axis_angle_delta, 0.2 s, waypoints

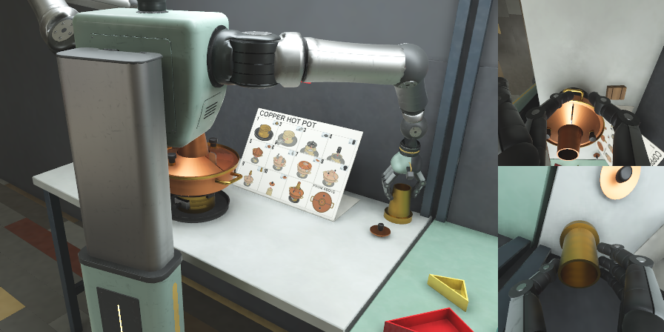R 547 -559 91, 13 3 -99, -26 97 0, 56, tips 0 -40 145, 23 33 146, 0 34 146, -23 34 147. L 461 327 325, 1 0 -100, 96 -29 1, 21, tips 0 20 145, 23 -102 129, 0 -19 146, -23 -103 129. Base. Camera -834 -577 748, 85 33 -40, 37 -93 1

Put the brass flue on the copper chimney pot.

right position: 0.0 0.0 0.0; gripper: 4.1; thumb: 0.0 0.7 -0.2; index: 0.0 -0.3 0.0; middle: 0.0 -0.2 0.0; ring: 0.0 -0.3 0.0
left position: 0.0 0.0 0.0; gripper: 2.2; thumb: 0.0 0.0 0.0; index: 0.0 0.0 0.0; middle: 0.0 0.0 -0.1; ring: 0.0 0.0 0.0
base: 0.0 0.0 0.0
